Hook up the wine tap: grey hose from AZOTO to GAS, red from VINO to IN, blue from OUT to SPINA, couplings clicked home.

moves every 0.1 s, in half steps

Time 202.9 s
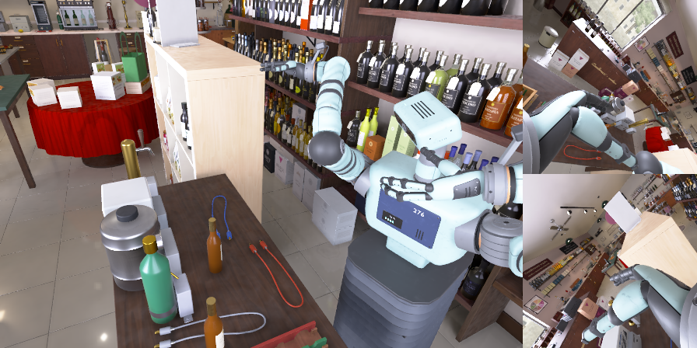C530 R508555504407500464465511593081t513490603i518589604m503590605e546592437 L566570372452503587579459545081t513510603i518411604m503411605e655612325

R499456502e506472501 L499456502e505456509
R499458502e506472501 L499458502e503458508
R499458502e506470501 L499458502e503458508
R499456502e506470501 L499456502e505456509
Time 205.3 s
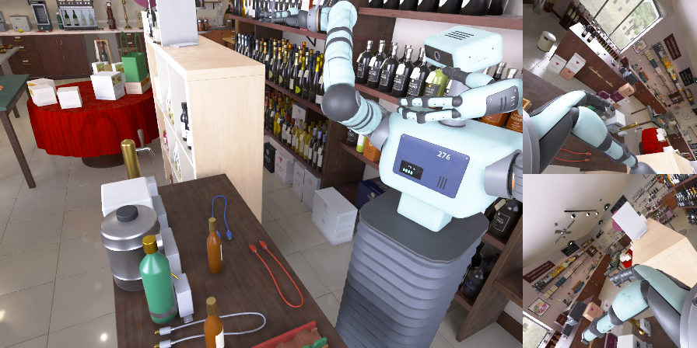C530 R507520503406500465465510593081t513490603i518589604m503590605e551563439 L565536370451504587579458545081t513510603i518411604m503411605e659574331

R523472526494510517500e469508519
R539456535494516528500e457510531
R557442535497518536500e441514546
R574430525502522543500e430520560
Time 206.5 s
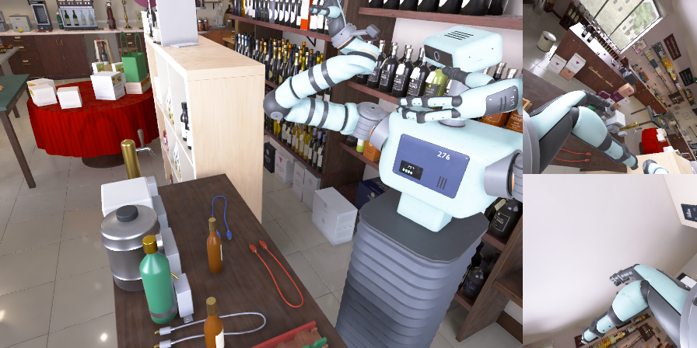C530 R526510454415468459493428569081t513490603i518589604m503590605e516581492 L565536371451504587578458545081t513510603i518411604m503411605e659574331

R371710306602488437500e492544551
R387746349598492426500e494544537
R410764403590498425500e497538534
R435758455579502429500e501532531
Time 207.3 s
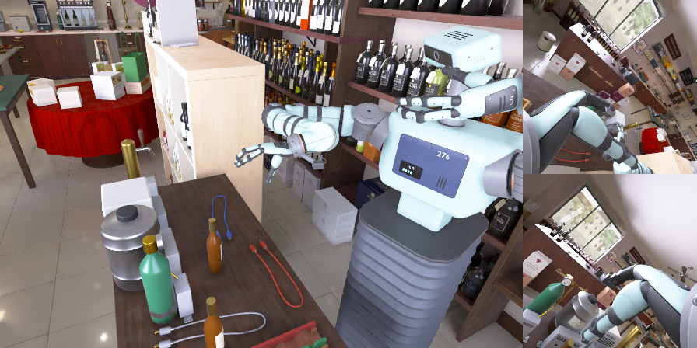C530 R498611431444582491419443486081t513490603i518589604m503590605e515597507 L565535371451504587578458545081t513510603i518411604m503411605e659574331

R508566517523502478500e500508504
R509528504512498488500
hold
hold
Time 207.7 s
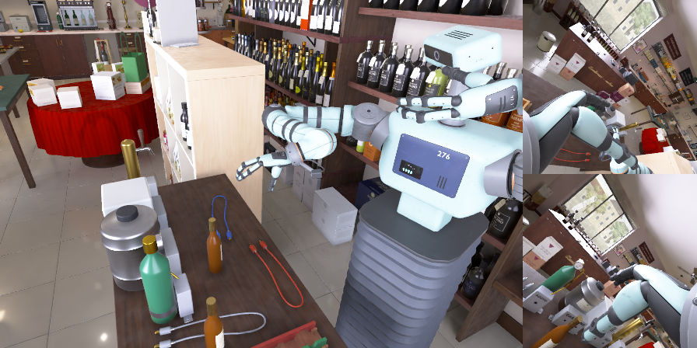C530 R499618432450587498415451481081t513490603i518589604m503590605e515598507 L565535371451504587578458545081t513510603i518411604m503411605e659574331

hold
hold
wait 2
R504494502
R505492503
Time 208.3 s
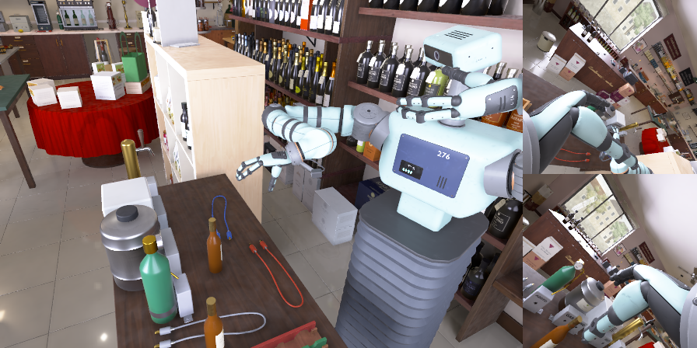C530 R499617432450587498415451481081t513490603i518589604m503590605e515598507 L565535371451504587578458545081t513510603i518411604m503411605e659574331

R504494502
hold
hold
R503516495497498497500t500502501i500498501m500497500
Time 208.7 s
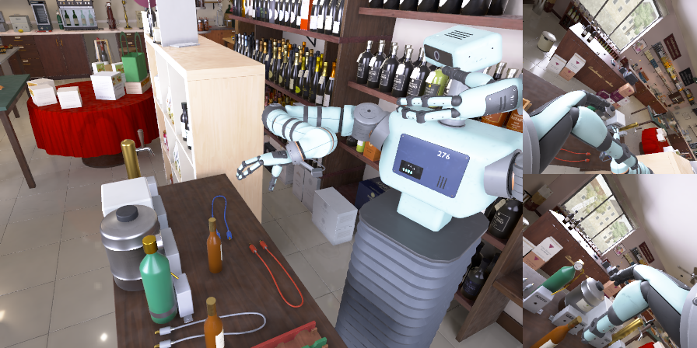C530 R499617432450587498415451481081t513490603i518589604m503590605e515598507 L565535371451504587578458545081t513510603i518411604m503411605e659574331

R500536485494494493500t500508501i500492501m500492500
R499558478494492489500t500511501i500489501m500488500
R501576470491490485500t500512500i500488500m500488500
R504586467491490485500t500512500i500489500m500488500
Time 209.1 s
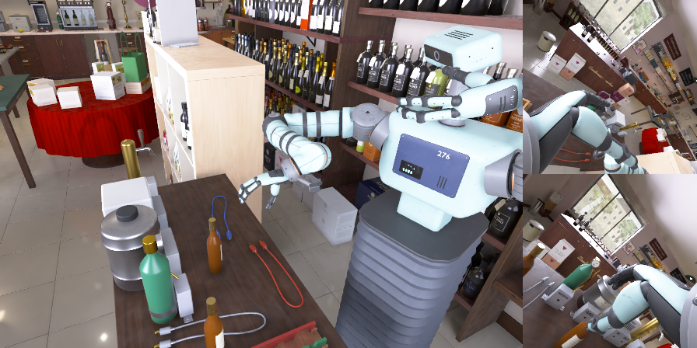C530 R499633425460591490412458478062t513502604i518576605m503577605e516606507 L565535371451504587578458545081t513510603i518411604m503411605e659574331

R507590466492490488500t500512500i500489500m500488500e505546494
R507590466492490488500t500514500i500488500m500488500e508542488
R507590466494492489500t500513500i500489500m500488500e507540485
R509592467494492489500t500504500i500498500m500499500
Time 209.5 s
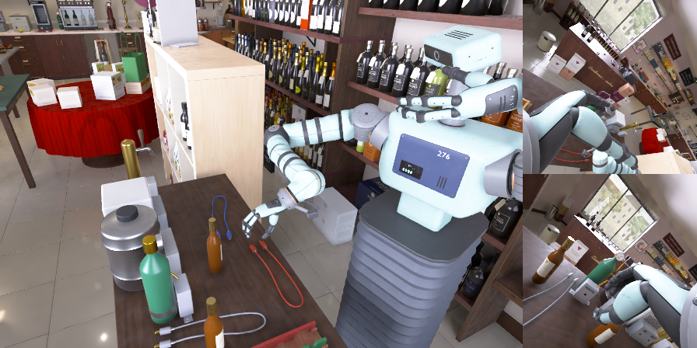C530 R501654417469594484410466474033t513517605i518562606m504562605e517616504 L565535371451504587578458545081t513510603i518411604m503411605e659574331

R511594467495490487500t501513497i500492498m500496498
R511592467494490484500t500502500i500497500m500497500
R508592468494490484500t500505499i500495499m500497500e511534481
R508592468495490482500t501514496i500489498m500493499e510528478
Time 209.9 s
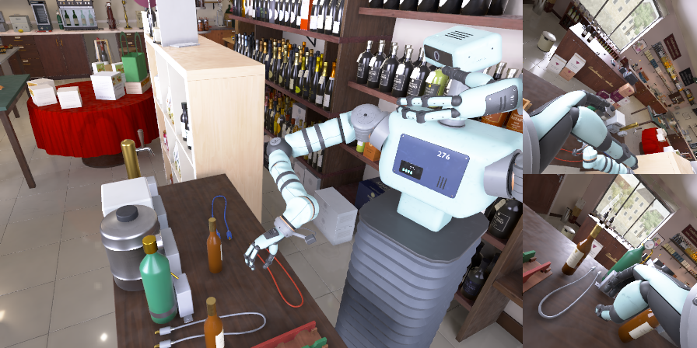C530 R503673410480596479409474469025t513522604i518558605m504560605e520625500 L565535371451504587578458545081t513510603i518411604m503411605e659574331

R506592468495488478500t500499500i500499500m500499500e512528475
R506588468495488478500t500506499i500496500m500497500e512526475
R504580471497490479500t499491502i500506501m500502501
R504560478498492481500
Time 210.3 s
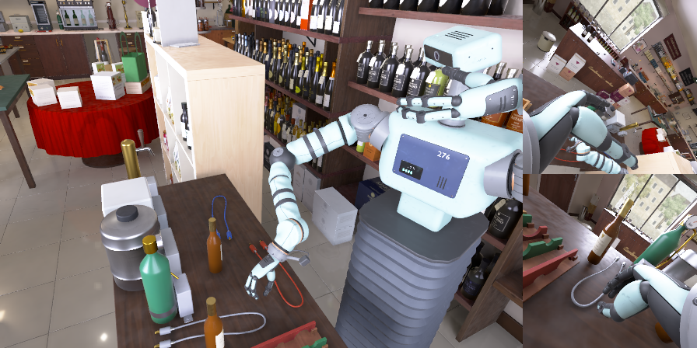C530 R504695402500597476408490461019t513525603i518555605m504558605e522631494 L565535370451504587578458545081t513510603i518411604m503411605e659574331

R504540486500494487500
R503518495499496493500
hold
R501496503
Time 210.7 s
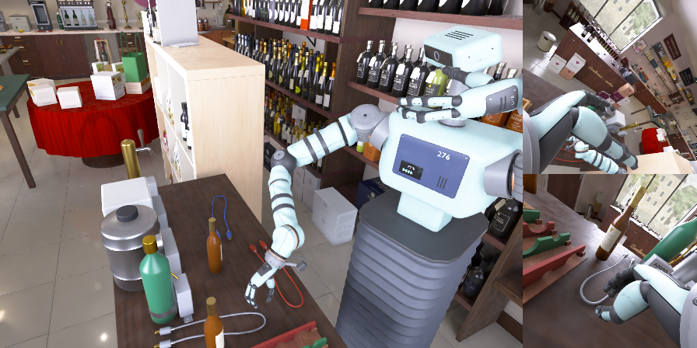C530 R505699400505597475409494459026t512521604i518558605m503559605e523633492 L565535371451504587579458545081t513510603i518411604m503411605e659574331

hold
R502500501
R503508493
R506516483502500501500
R508522482
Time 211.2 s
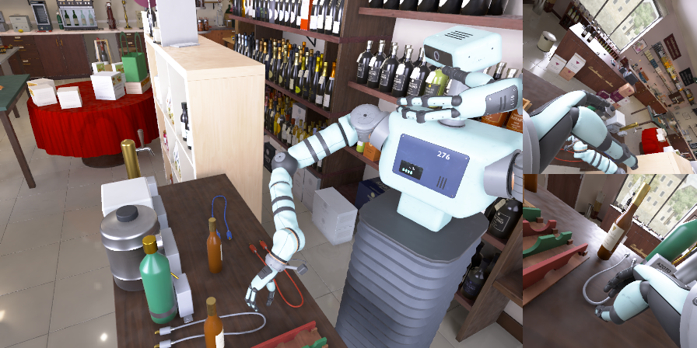C530 R505701398505597476409494459026t512520604i518558605m503559605e525634489 L565535371451504587578458545081t513510603i518411604m503411605e659574331

R508526484
R508524488
R506518492t500502500i500499500m500497500
R503508497t500504500i500496500m500495500
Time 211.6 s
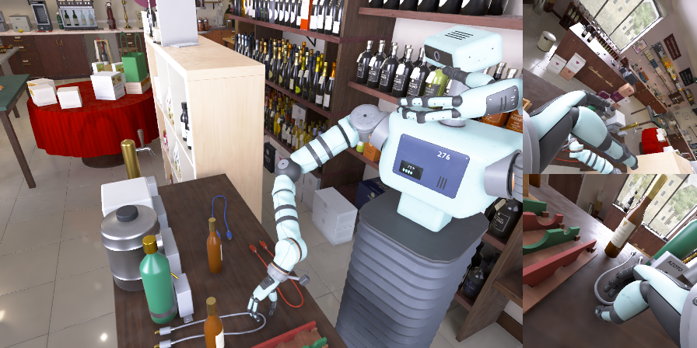C530 R507707395505597476409494459026t512520604i518558605m504558605e527638485 L565535370451504587578458545081t513510603i518411604m503411605e659574331

R504504502
Ri500497500m500495500
Rt500503500i500496500
Rm500495500
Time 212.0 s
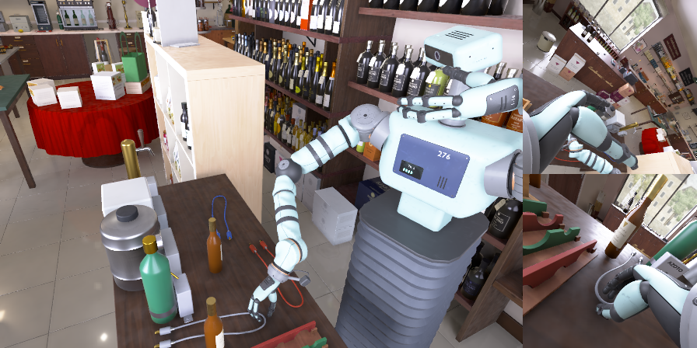C530 R507707395504597476409493459018t513524604i518554605m504555605e527638485 L565535371451504587579458545081t513510603i518411604m503411605e659574331

Rt500503500i500496500
Rt500503500i500496500m500496500
Rt500503500i500496500m500496500
Rt500503500i500496500
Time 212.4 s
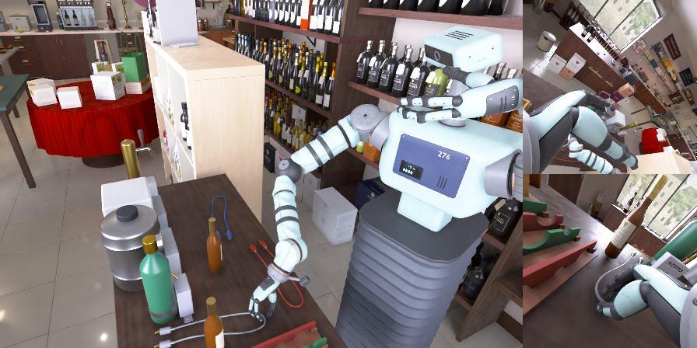C530 R507707395504597476409493459011t513527604i518549605m504552605e527638485 L565535370451504587579458545081t513510603i518411604m503411605e659574331

Rt500504500i500496500m500496500
Ri500496500
Rt500504500i500496500
Rt500504500i500496500m500497501
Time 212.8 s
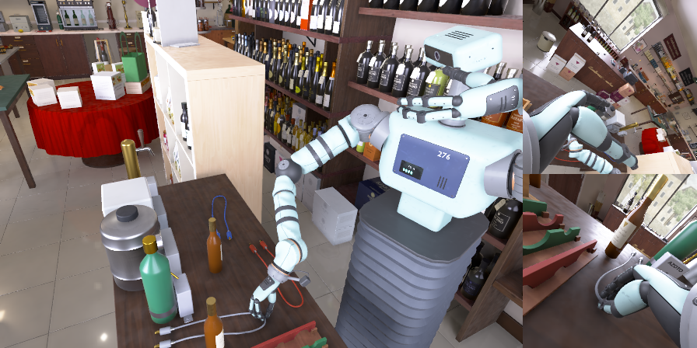C530 R507707395504597476409493459004t513531604i518545605m504549604e527638485 L565535370451504587579458545081t513510603i518411604m503411605e659574331

Rt500504500i500495499m500497501
R505504504t500504500i500495499m500496501
R516500512t500505500i500495499
R532494521t500506500m500495500e498500519
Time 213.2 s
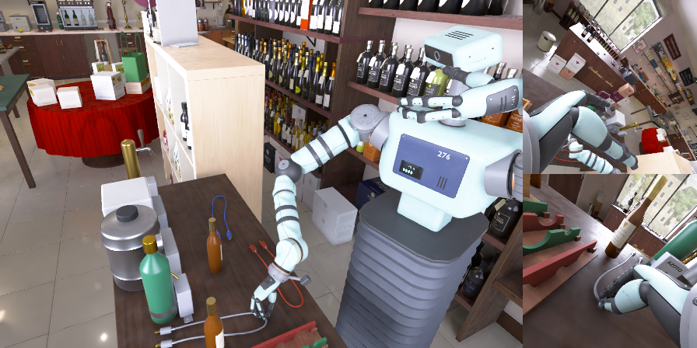C530 R507707395504597476409493459000t513532605i518542606m504548605e527638486 L565535370451504587579458545081t513510603i518411604m503411605e659574331

R539490529t500507499m500495500e496500527
R544486534t500508499m500494500e498504532
R547484537m500494500e499506535
R548484540i499499500m500498499e501506536
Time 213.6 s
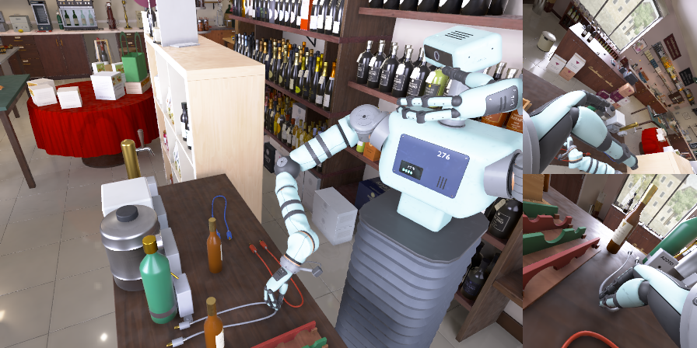C530 R517704402504597476409494459000t512535606i519541605m504542607e527639493 L565535371452504587579458545081t513510603i518411604m503411605e659574331

R547490541t502512496i498493497m500495497e503506537
R545494545t502518494i498488495m500494497e507508538
R545496550t503521492i498486494m500493497e508508539
R545496550m501493497e508508539
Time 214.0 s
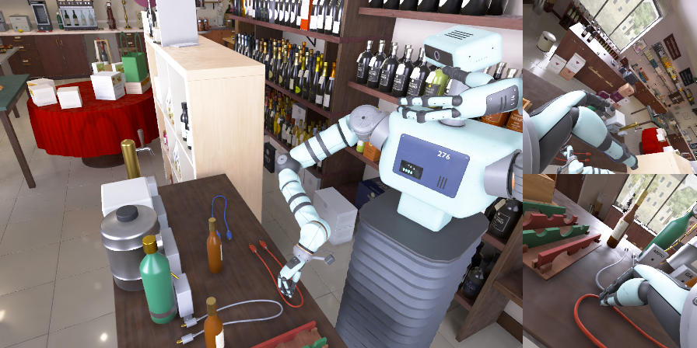C530 R528703412504597476409494459000t511538605i519539605m503541606e528641502 L565535370451504587579458545081t513510603i518411604m503411605e659574331

R545498550t502499500i499502501m501501500e511510538
R544500547e512510536
R541502545m500501499e513510535
R539506544t501501499e514510533
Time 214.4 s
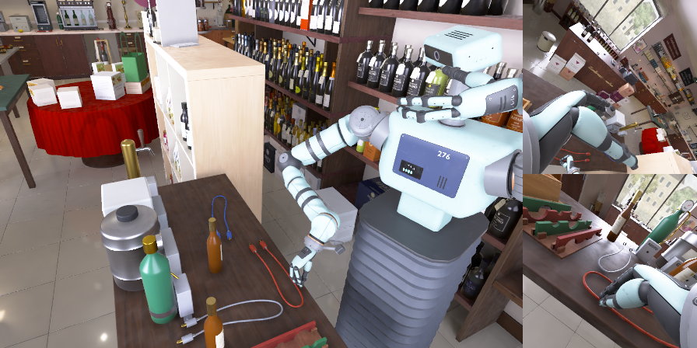C530 R537703423504597475409494459000t512536605i518542606m504542606e531643511 L565535371451504587579458545081t513510603i518411604m503411605e659574331

R538508542t501502499m500499499e514510531
R535508538t501503499e516508527
R531508534i499498499e513508524
R527508528t501503499e511506518
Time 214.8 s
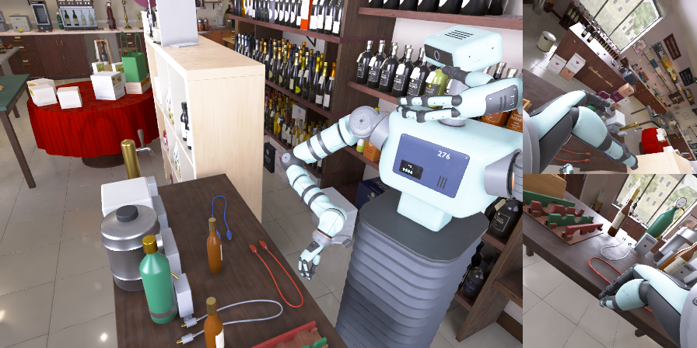C530 R545705431504597475409494459000t512536605i518542606m504542605e534645517 L565535371451504587579458545081t513510603i518411604m503411605e659574331

R514504517
R504498506t501504498i500497499
hold
Rt502505499
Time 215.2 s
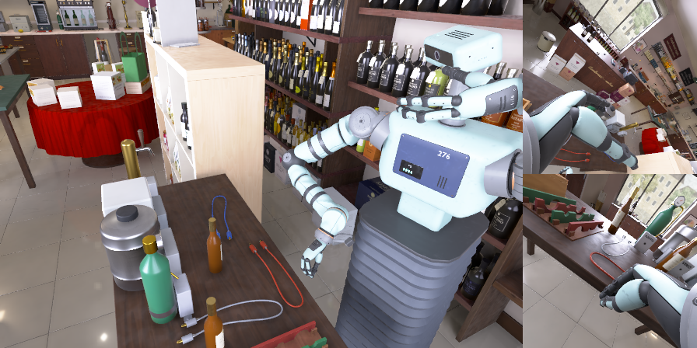C530 R546706433504597476409494459000t511536604i518542605m504542605e535645519 L565535371451504587578458545081t513510603i518411604m503411605e659574331

Rt501505499m500498499
Rt501504499
Rt501503499i500498500m500499500
hold
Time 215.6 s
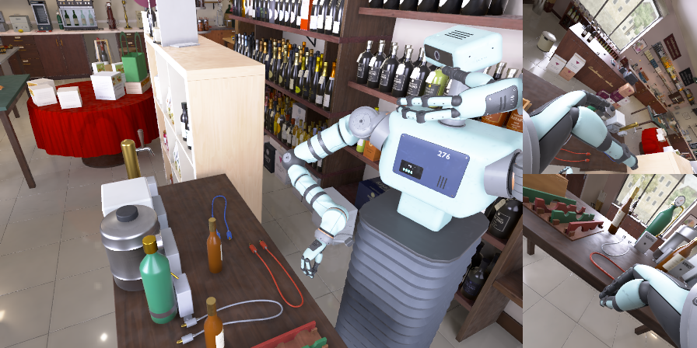C530 R546706433504597476409494459000t511536605i518543606m503542606e535645519 L565535371451504587578458545081t513510603i518411604m503411605e659574331

Rt501502499m500499499
Rt501501499i499500500m500499499
Ri500501500
Rt501503499i500499500
R502498501t501505499m500499500
hold
Rt501504499
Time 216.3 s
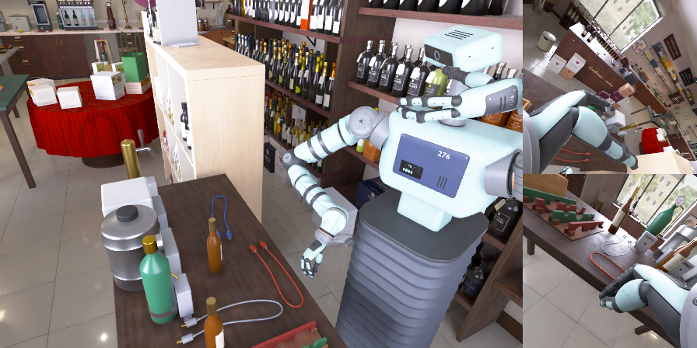C530 R546706433504597476409494459000t511536604i519542606m503542606e535645519 L565535371451504587578458545081t513510603i518411604m503411605e659574331

Rt501502499i500499499
hold
Rt501503499
Rt501504498i499498499
Rt501504499i500498500m500499499
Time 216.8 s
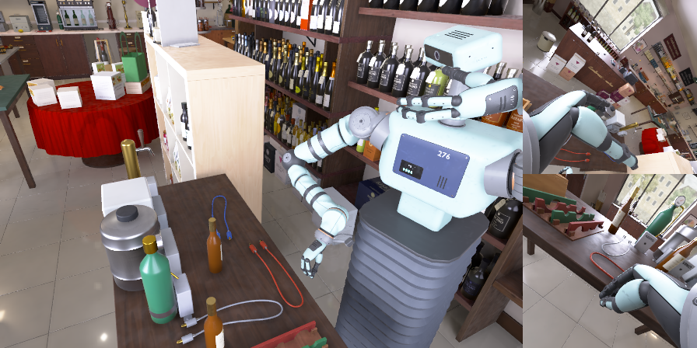C530 R546706433504597476409494459000t512536604i519542605m503542606e535645519 L565535371451504587578458545081t513510603i518411604m503411605e659574331

R502496501t501498500i500503501m500504500
R501494503t500489501i501511501m500511501
Rt500484500i500516500m500514501
R501494503t500486500m500512500
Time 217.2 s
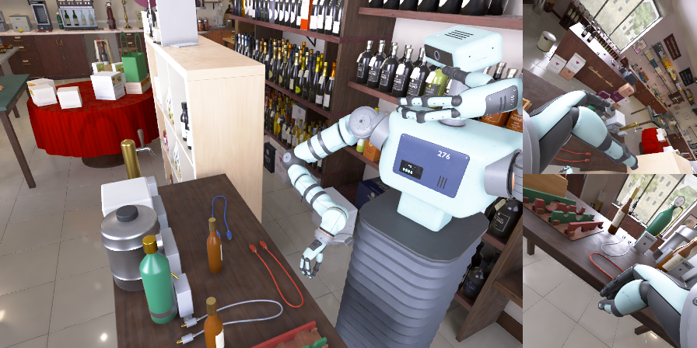C530 R546706433504597476409494459010t512528605i519551606m503551606e535645519 L565535371451504587578458545081t513510603i518411604m503411605e659574331

R500484504i499509499m500508499
R501476507499502502500i499503499
R504478506492506507500t501499500
R505486504488512512500
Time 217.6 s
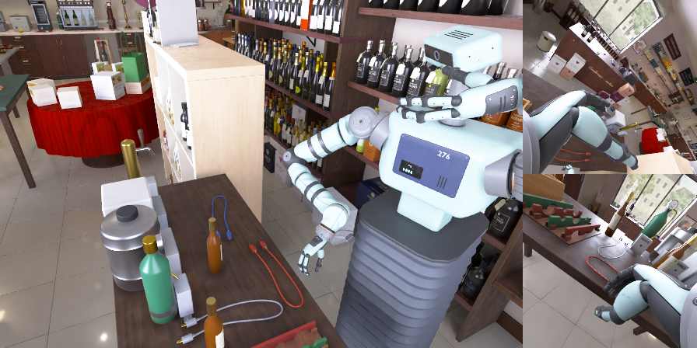C530 R546702434502596473408491461026t512520604i518559605m503558605e536645521 L565535371451504587578458545081t513510603i518411604m503411605e659574331

R505490503486518516500
R506494501488524516500
R503494497491528516500e545548488
R502490496494530513500
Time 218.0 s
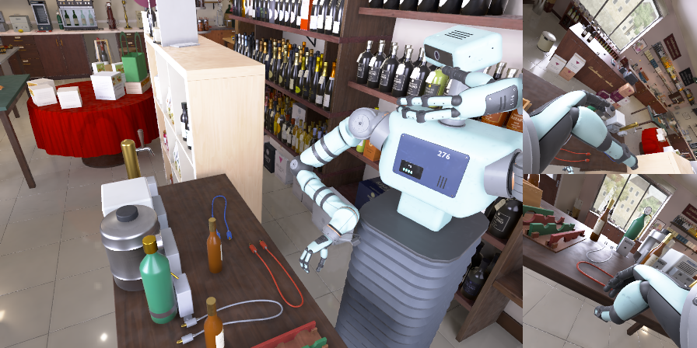C530 R547701434486593466405478479027t513520604i518559605m503559605e545654521 L565535371451504587579458545081t513510603i518411604m503411605e659574331

R498488495498532508500
R494484493502532505500
R493478492504532502500
R491476491503530499500
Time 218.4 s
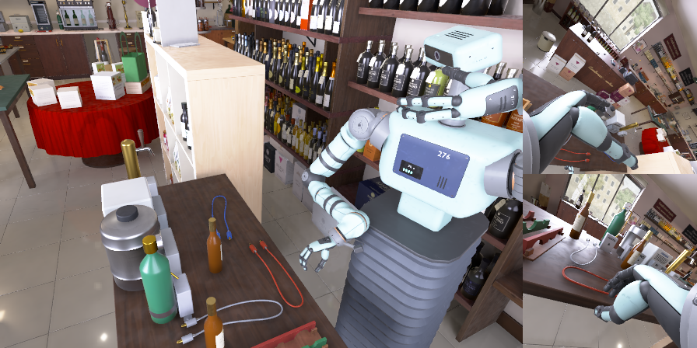C530 R545697432475593472403474503027t513520604i518559605m503559605e558665516 L565535370451504587578458545081t513510603i518411604m503411605e659574331

R490478493503524499500
R491484496501516498500e538520480
R495490497
hold
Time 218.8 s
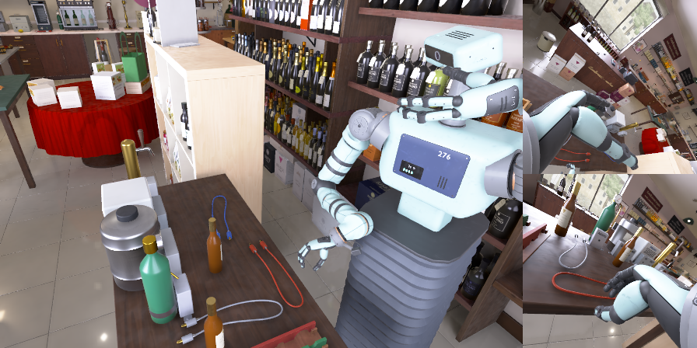C530 R543694431473593477404476515027t513520604i518559605m503559605e566669511 L565535370451504587579458545081t513510603i518411604m503411605e659574331

R501496503500500500500
hold
hold
B501500500
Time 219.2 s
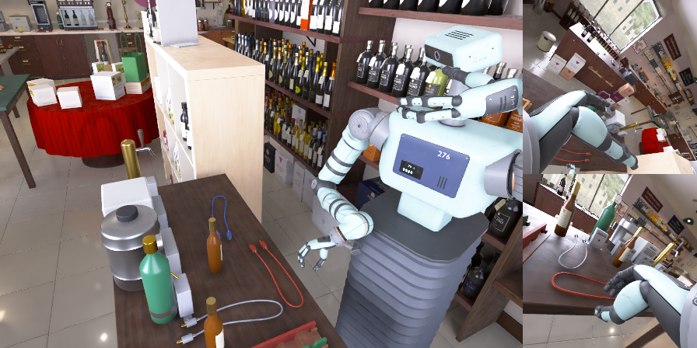C530 R543694431473593477404476515027t513520604i518559605m503559605e566669511 L565535371451504587578458545081t513510603i518411604m503411605e659574331

B510502500
B524506500
B537510500
B546512500
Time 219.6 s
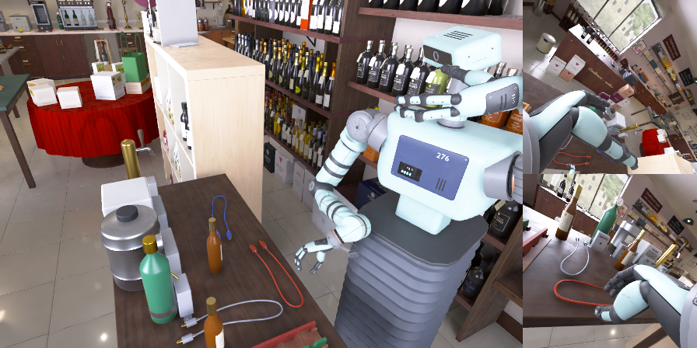C530 R538694425472593476404475515027t513520604i518559605m503559605e560669503 L561534366451504587579459546081t513510603i518411604m503411605e652574323

B551513501
B549512501
B542510500
B530508500
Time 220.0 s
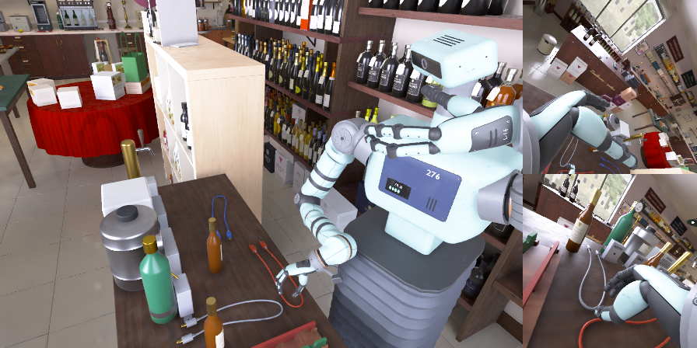C530 R523695404473594477404476514027t513520604i518559605m503559605e546669486 L544537342451503587578457545081t513510603i518411604m503411605e639574306

B514504500
hold
hold
hold
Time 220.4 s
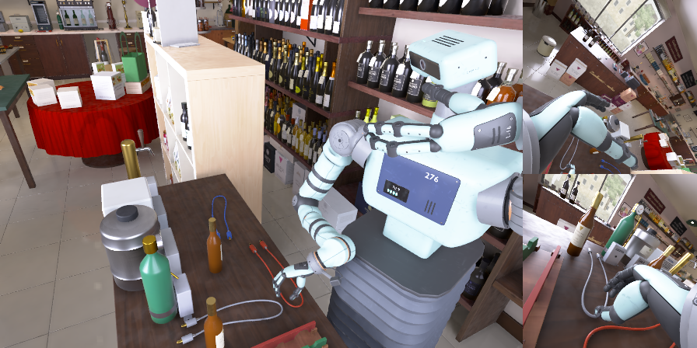C530 R522694404473593476404476515027t513520604i518559605m503559605e545669484 L545535343451504587579458546081t513510603i518411604m503411605e638574303

hold
hold
hold
hold
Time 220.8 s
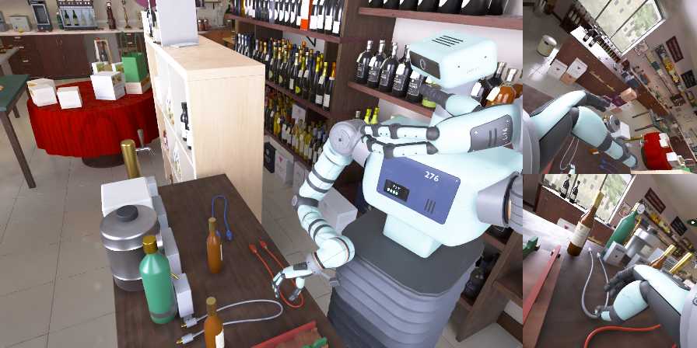C530 R521695402473593477404476515027t513520604i518559605m503559605e544669483 L543536342451504587578458545081t513510603i518411604m503411605e637574303

hold
hold
R494494504498506499500
R482492501499516497500
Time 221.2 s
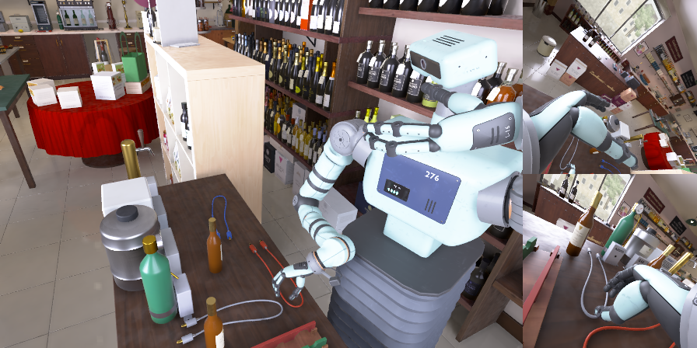C530 R521694403473593477404476517027t513520604i518559605m503559605e545669482 L544535343451504587579458546081t513510603i518411604m503411605e637574303

R469490501501524494500
R454488503499530493500
R443490509497534492500e529512465
R432496515498534490500
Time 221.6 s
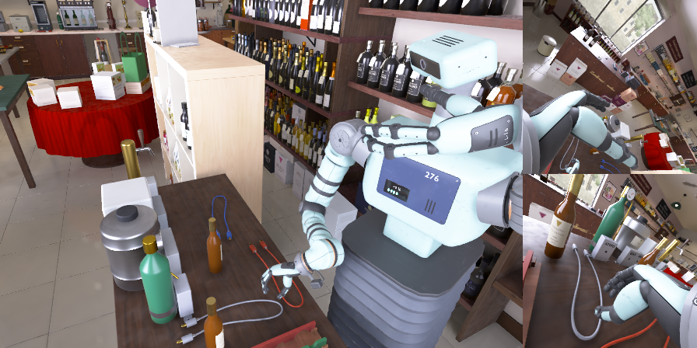C530 R511692404474595482409482538027t513520604i518559605m503559605e551672476 L543536342451504587578458545081t513510603i518411604m503411605e637574303

R425502520498534490500
R420508520495536491500
R421514519494536493500
R431518516496534494500
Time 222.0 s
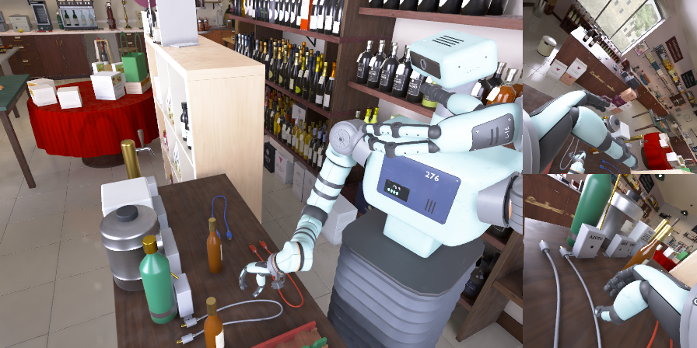C530 R494695408477596486421490561027t513520604i518559605m503559605e550672467 L544535342451504587578458546081t513510603i518411604m503411605e637574303

R447518511496530494500e478490468
R462516507497524497500
R480508506498514499500
hold
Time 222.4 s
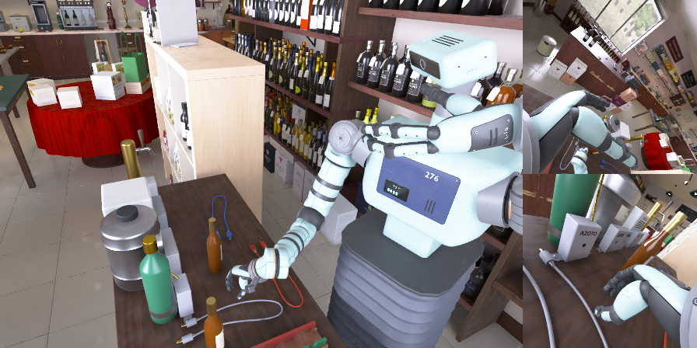C530 R485699409478597488433494574027t513520604i518559605m503559605e546670461 L543536342451504587578458545081t513510603i518411604m503411605e637574303

hold
hold
hold
hold
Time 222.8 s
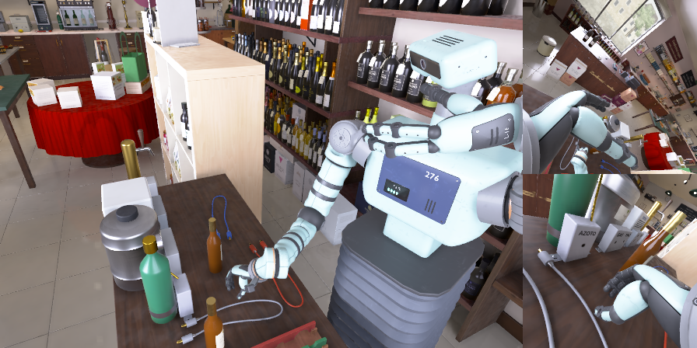C530 R485699409478597488433494574027t513520604i518559605m503559605e546670461 L544535342451504587578458545081t513510603i518411604m503411605e637574303

R499498502
R497498501
hold
hold
hold
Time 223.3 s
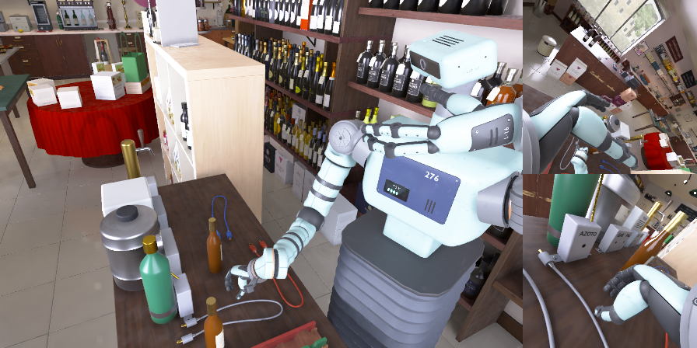C530 R485699409478597488433494574027t513520604i518559605m503559605e546670461 L544535342451504587578458545081t513510603i518411604m503411605e637574303

R495508496
R490518489
R488522488502502501500
R488524488
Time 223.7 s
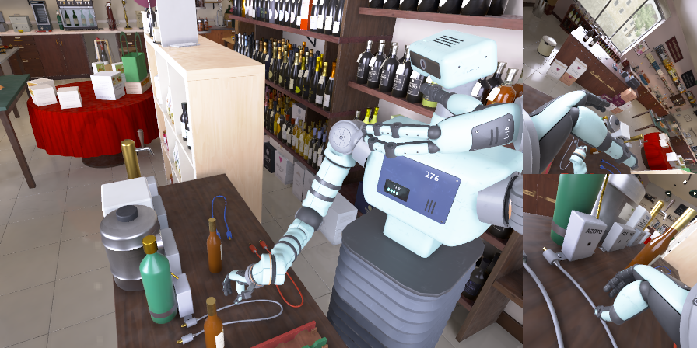C530 R483703407478597489434493575027t513520604i518559605m503559605e544669459 L544535342451504587578458545081t513510603i518411604m503411605e637574303

R489520491
R492516494t500503500i500498500m500498500
R496508498t500505500i500496500m500495500
R499502502i500496500
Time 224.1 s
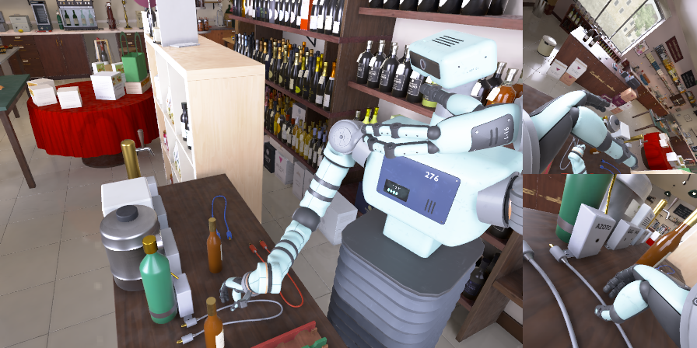C530 R481707405478597489434493575023t513522604i518557605m503557605e542668458 L543535342451504587578458545081t513510603i518411604m503411605e637574303

R501500503t500504500i500495500m500495500
Rt500504500i500495500m500495500
Ri500495500m500495500
Rt500504500i500495500m500495500
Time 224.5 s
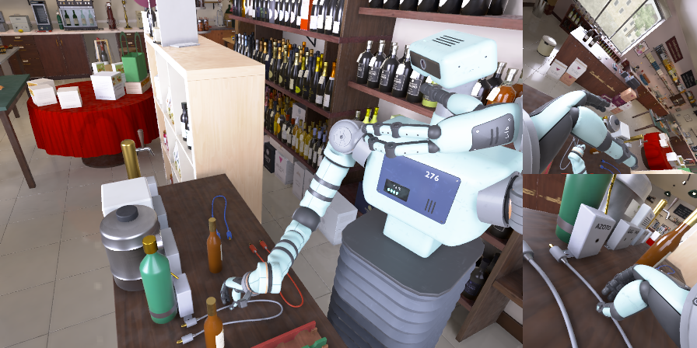C530 R481707405477597489434493575013t513527604i518552605m503552605e542668458 L544535342451504587578458545081t513510603i518411604m503411605e637574303

Rt500504500i500495500m500495500
Rt500504500i500495500m500495500
Rt500504500i500495500m500495500
Rt500504500i500495500m500496500
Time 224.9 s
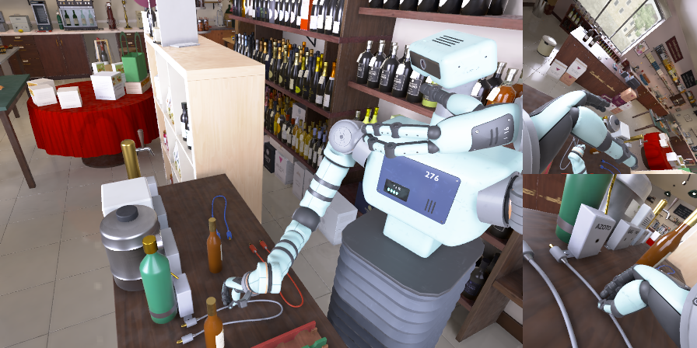C530 R480707405477597489434493575003t513531604i518546606m503546605e542668458 L544535342451504587578458545081t513510603i518411604m503411605e637574303

Rt500504500i500496500m500496500
Rt499504500i500494498m500496500
Rt499505500m500496500
Rt500506500m500496501
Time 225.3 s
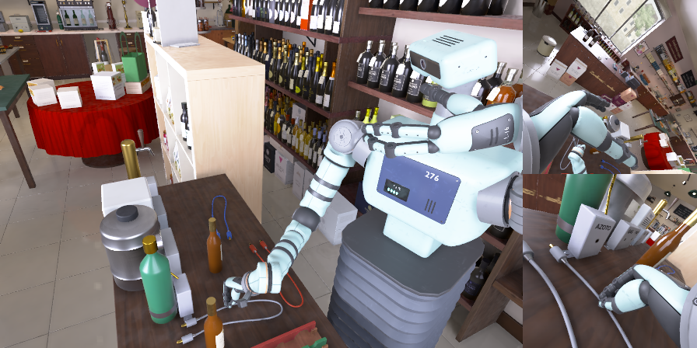C530 R480707405477597489434493575000t513533605i519541605m503542605e542668458 L544535342451504587578458545081t513510603i518411604m503411605e637574303

Rt500507499i499497499m500495500
R503502503t501507498i499498500m500499500
R512504512t501515495i498492497m501495497
R521504525t502520493i498488495m501494497
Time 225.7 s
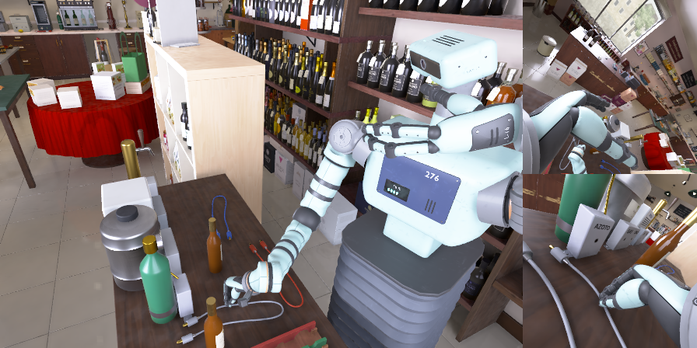C530 R481706406477597489434493575000t512535605i518542605m503541605e543669459 L544535342451504587578458545081t513510603i518411604m503411605e637574303

R528502535t503521492i498487494m501494497e521512536
R534502542e523514541
R534502546m500493497
R533502544t502521492
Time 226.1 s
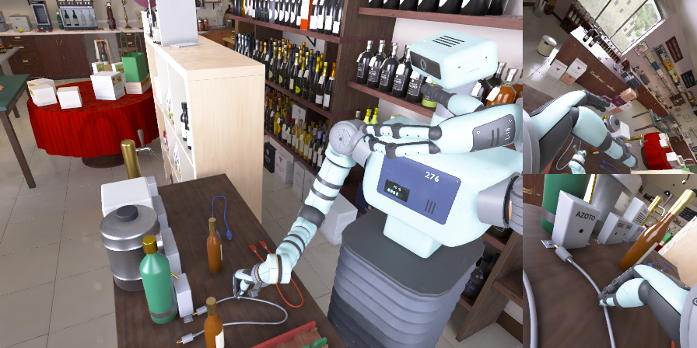C530 R488706414477597489434493575000t512536605i519540605m504541606e548672467 L544535342451504587578458545081t513510603i518411604m503411605e637574303

R534502542
R534502542
R534502542e526504543
R534502542t503521492m501493496
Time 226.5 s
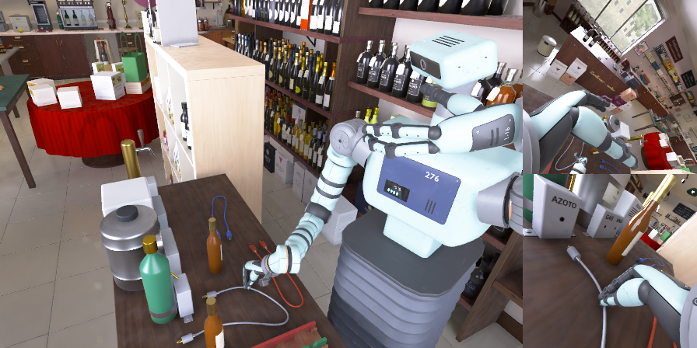C530 R495706422477597488434493575000t512537605i519539605m504540606e555673476 L544535342451503587578458545081t513510603i518411604m503411605e637574303

R530502540
R527502537e539504525
R518502524e532502512
Rm498492496e512500503
